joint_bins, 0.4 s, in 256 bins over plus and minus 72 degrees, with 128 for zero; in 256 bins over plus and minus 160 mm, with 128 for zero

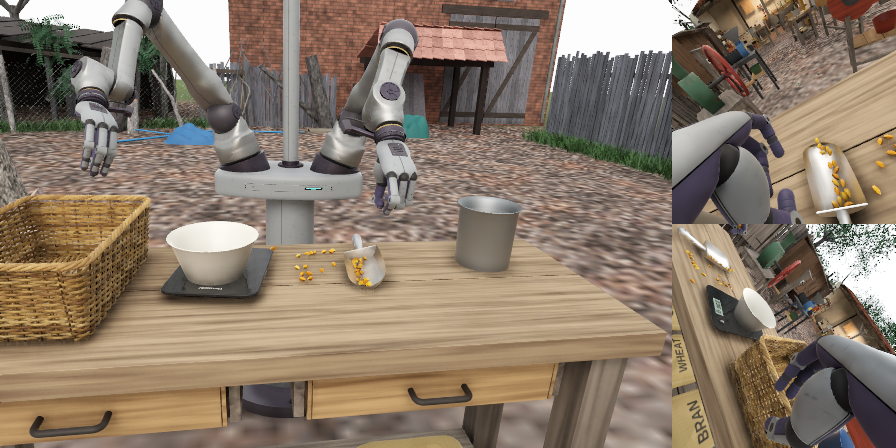R joints 24 20 118 -82 -20 14, 561 -391 917, 35 -12 -93, 77 60 21, 32, tips 17 27 137, 25 76 138, 6 76 138, -14 77 133. L joints -2 43 97 -93 21 96, 686 214 864, 5 -8 -100, -97 -23 -3, 17, tips 17 -25 115, 26 -80 115, 5 -36 99, -11 -31 88. Camera 1569 58 1139, -95 6 -32, 5 100 4

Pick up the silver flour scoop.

128 128 128 128 128 128 79 128 128 128 128 128 128 128 128 128 128 128 128 125 128 117 189 125 77 0 128 123 128 127 136 127 128 128 127 128 128 127
